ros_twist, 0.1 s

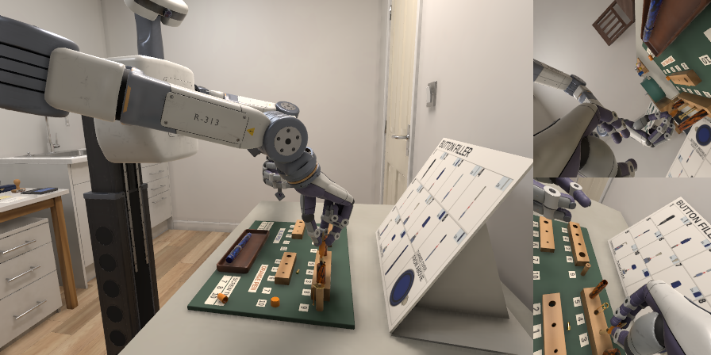R 544 -279 902, -1 1 -100, 71 71 0, 1, tips 15 38 123, 24 51 125, 6 56 125, -10 43 56, -22 42 51. L 477 -120 980, 77 -64 0, 64 77 0, 30, tips 15 -24 124, 24 -69 126, 6 -69 125, -10 -40 66, -22 -39 60. Base. Camera 570 -825 1121, -22 96 -18, 97 22 -3

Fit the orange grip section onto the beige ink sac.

right_twist: {linear: {x: 0.000, y: 0.000, z: -0.020}, angular: {x: 0.00, y: 0.00, z: 0.00}}
right_gripper: {position: 0.000}
right_thumb: {thumb_x: 0.000, thumb_y: 0.000, thumb_z: 0.000}
right_index: {index_x: 0.000, index_y: 0.000, index_z: 0.000}
right_middle: {middle_x: 0.000, middle_y: 0.000, middle_z: 0.000}
right_ring: {ring_x: 0.000, ring_y: 0.000, ring_z: 0.000}
right_little: {little_x: 0.000, little_y: 0.000, little_z: 0.000}
left_twist: {linear: {x: 0.000, y: 0.000, z: 0.000}, angular: {x: 0.00, y: 0.00, z: 0.00}}
left_gripper: {position: 0.030}
left_thumb: {thumb_x: 0.000, thumb_y: 0.000, thumb_z: 0.000}
left_index: {index_x: 0.000, index_y: 0.000, index_z: 0.000}
left_middle: {middle_x: 0.000, middle_y: 0.000, middle_z: 0.000}
left_ring: {ring_x: 0.000, ring_y: 0.000, ring_z: 0.000}
left_little: {little_x: 0.000, little_y: 0.000, little_z: 0.000}
cmd_vel: {linear: {x: 0.000, y: 0.000}, angular: {z: 0.00}}
